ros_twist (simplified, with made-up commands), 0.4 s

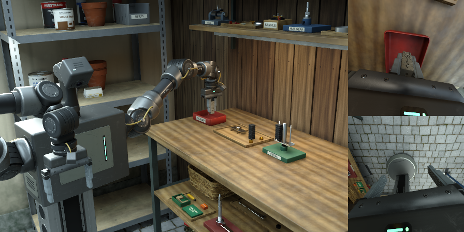R 351 -164 155, 0 0 -100, 0 -100 0, 110. L -103 881 74, 0 0 -100, -20 -98 0, 22. Base. Camera 1298 -552 679, -73 61 -30, 65 76 -4

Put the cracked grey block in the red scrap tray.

right_twist: {linear: {x: 0.000, y: 0.000, z: 0.000}, angular: {x: 0.00, y: 0.00, z: 0.00}}
right_gripper: {position: 0.110}
left_twist: {linear: {x: -0.001, y: 0.001, z: -0.046}, angular: {x: 0.00, y: 0.00, z: 0.00}}
left_gripper: {position: 0.000}
cmd_vel: {linear: {x: 0.000, y: 0.000}, angular: {z: 0.000}}
